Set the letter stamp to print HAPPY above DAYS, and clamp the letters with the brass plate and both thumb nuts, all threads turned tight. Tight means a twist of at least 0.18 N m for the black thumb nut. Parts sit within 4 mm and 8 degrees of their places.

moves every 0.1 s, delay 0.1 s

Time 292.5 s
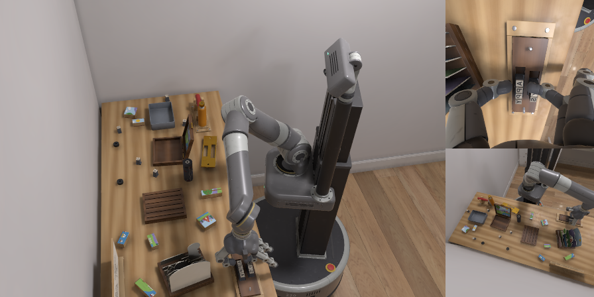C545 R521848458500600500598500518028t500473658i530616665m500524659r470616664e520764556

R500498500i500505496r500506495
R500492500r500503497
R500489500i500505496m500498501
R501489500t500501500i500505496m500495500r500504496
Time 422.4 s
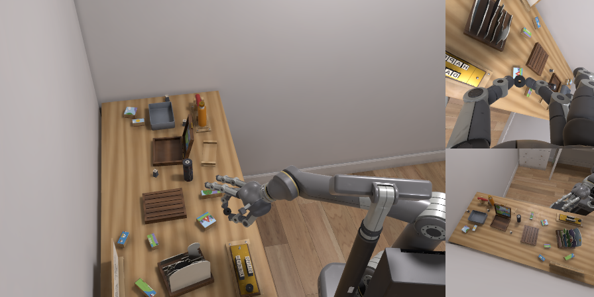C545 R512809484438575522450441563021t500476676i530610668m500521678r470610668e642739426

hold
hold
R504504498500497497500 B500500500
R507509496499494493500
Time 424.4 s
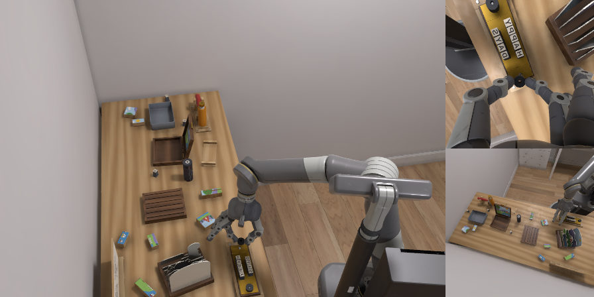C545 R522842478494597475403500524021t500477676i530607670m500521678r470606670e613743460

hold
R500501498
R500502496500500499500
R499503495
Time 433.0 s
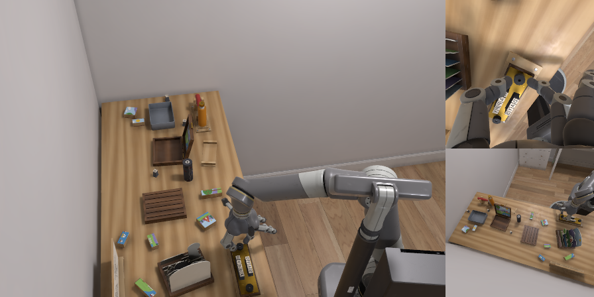C545 R521845476500600500578500562029t500473675i530622659m500525678r470624657e611742451

R500500500499451500500
R500500500499451500500i500504496
R500500500500451500500
R500500500500451500500
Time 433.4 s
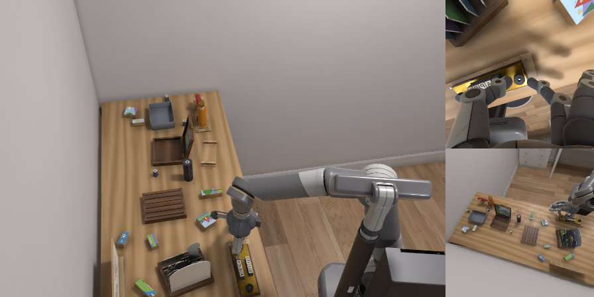C545 R521845476500600500514500599029t500473675i530622660m500525678r470624658e611742453

R500500500500451500500i500504496
R500499500500451500500i500503497
R500500500500451500500e499500500
R500502500500451500500
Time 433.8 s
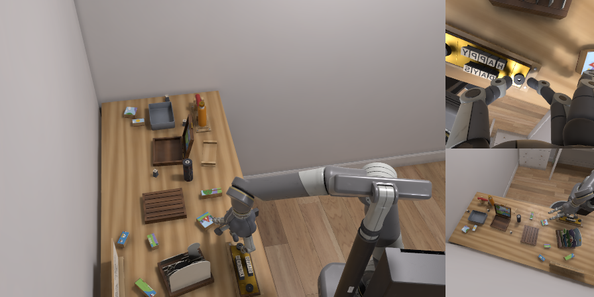C545 R521845476500600500442500581029t500473675i530622660m500525678r470624658e611742454

R500505499500455500500
R500506500500462500500
R500504500500475500500
R500501500500489500500i500503497
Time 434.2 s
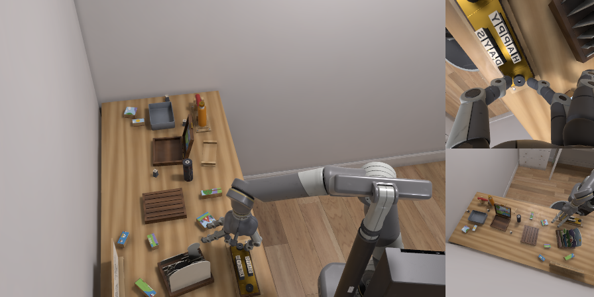C545 R521846475500600500403500526029t500473675i530621660m500525678r470624658e611742455

hold
hold
Ri500503497
Rt500504500i500505496m500496500
hold
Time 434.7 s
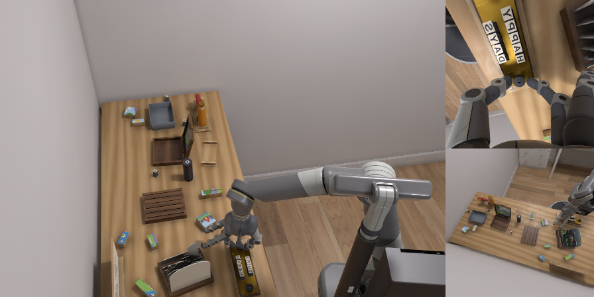C545 R521847475500600500401500517029t500473675i530620661m500525678r470624658e611742455

R500500500500508500500m500496500
R500500500500522500500t500499500m500496500
R500500500500535500500m500496500
R500500500500543500500m500496500
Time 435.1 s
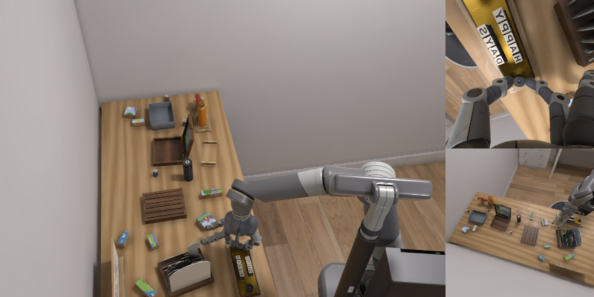C545 R521847476500600500405500532023t500475676i530623659m500521678r470624658e611742455

R501500500500547500500t500506498i500501499m500492497r500499500
R501500500500549500500t500514496i500497502m500482493r500496503
R501500500500550500500t500521493i500493506m500472487r500493506
R500500500500550500500t500519493i500491507r500493506
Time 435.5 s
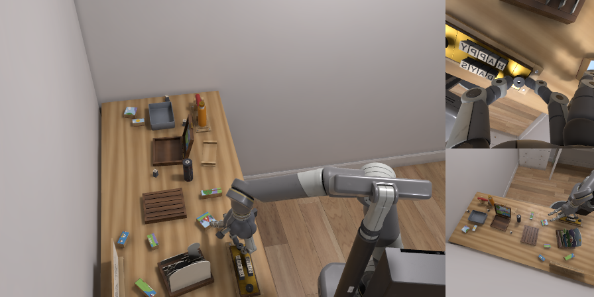C545 R521847476500600500449500586021t500475675i530621660m500519678r470620661e610742454

R500500500500549500500t500519493i500493505m500472487r500494504
R500500500500549500500i500494504r500494504
R501499500500549500500i500494504r500495503
R500499500501549500500t500518493i500493504r500493504
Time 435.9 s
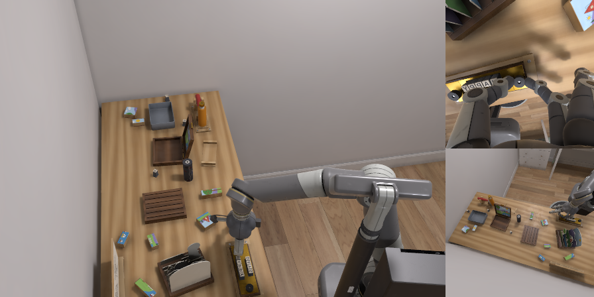C545 R521847476500600500523500597019t500477675i530611668m500519678r470611668e610742453

R500500500501549500500
R500500500500549500500i500495503r500493504
R500500500500549500500i500494503r500493503
R500500500500549500500
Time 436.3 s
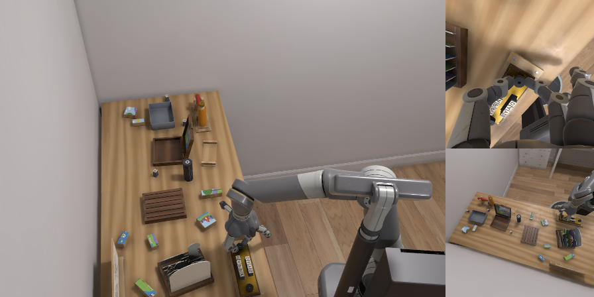C545 R521847476500600500584500555019t500477675i530604672m500519678r470604672e610742451

R500500499500549500500r500495502
R500500499500543500500i500496502r500495502
R500500500500535500500
R500499500500521500500
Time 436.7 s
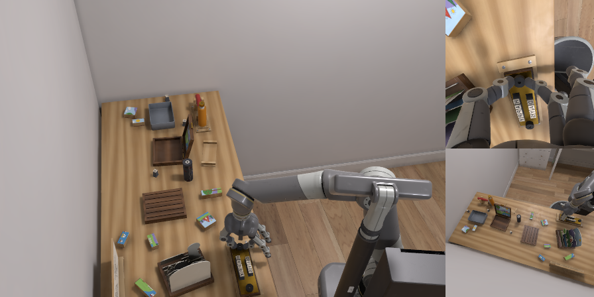C545 R521847475500600500599500486019t500477675i530599675m500519678r470597675e610742450

hold
R500500500
hold
Rt500515494i500499500m500476489
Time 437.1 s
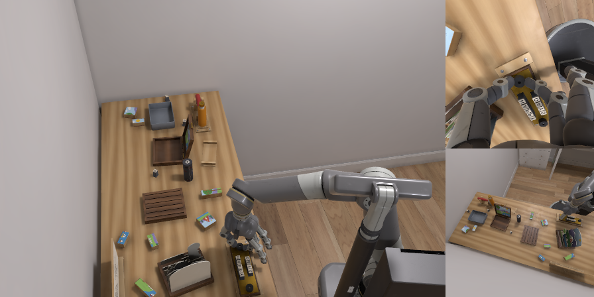C545 R521847475500600500595500468019t500477675i530597676m500519678r470594676e609742450

Rt500506498m500489496
Rt500499500i500501500m500501500
Rt500498500i500501500m500502500
Rt500497500m500502500
Rm500502500
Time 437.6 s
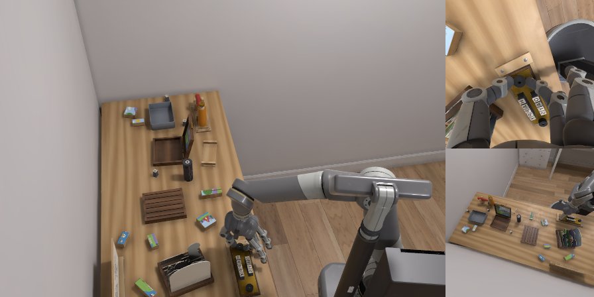C545 R521847475500600500595500468024t500475675i530597676m500522678r470594676e609742450

Rt500498500
Rt500499500i500502499r500502499
Ri500514492m500502500r500514493
R500497500501489500500i500516490r500517491
R500494500500474500500i500516490r500520488
R500494500500463500500i500514490r500518488
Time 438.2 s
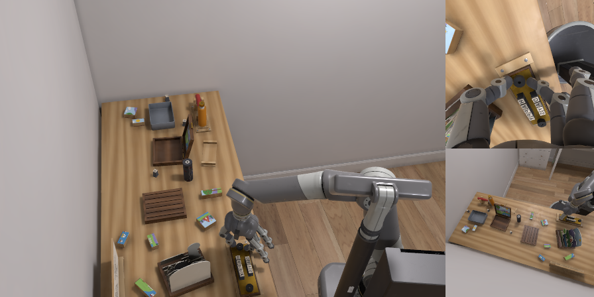C545 R521847475500600500597500474028t500473675i530607670m500524678r470605671e610742450

R501496501500456500500i500512491
R501498500500453500500i500508493r500508493
R500499500500453500500i500505496
R500500500500453500500
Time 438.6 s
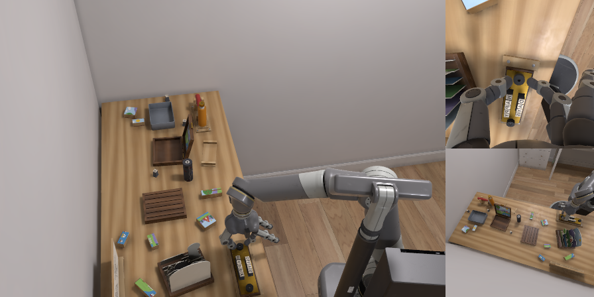C545 R522845475500600500593500538029t500473675i530622659m500525678r470622659e611741451

R500500500499453500500i500503497r500502499
R500500501499453500500
R500500501500453500500
R500500500500453500500
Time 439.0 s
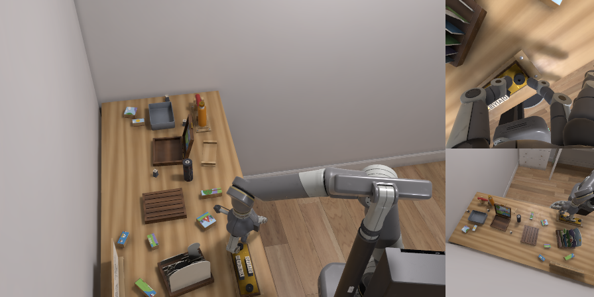C545 R521845476500600500544500590029t500473675i530624657m500525678r470625657e611742452

R500500499500452500500
R499500500500451500500
R500500500500451500500
R500500500500451500500e500500499
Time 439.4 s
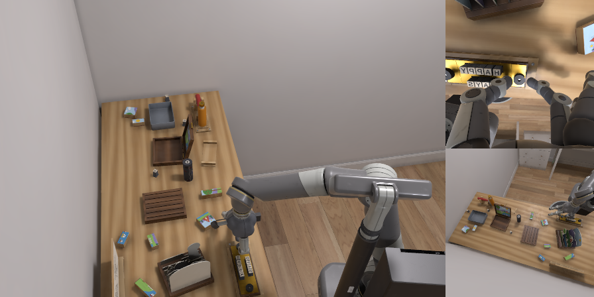C545 R521845476500600500471500596029t500473675i530625657m500525678r470625657e611742453

R500501500500451500500
R500502499500451500500
R501504500500457500500
R500505500500465500500
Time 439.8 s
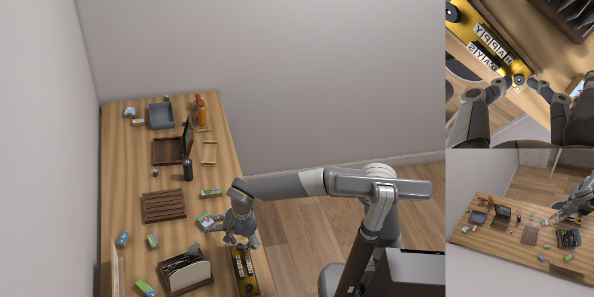C545 R521845475500600500413500549029t500473675i530625657m500525678r470625657e611742454

R500504500500477500500
hold
R500500500500499500500
hold
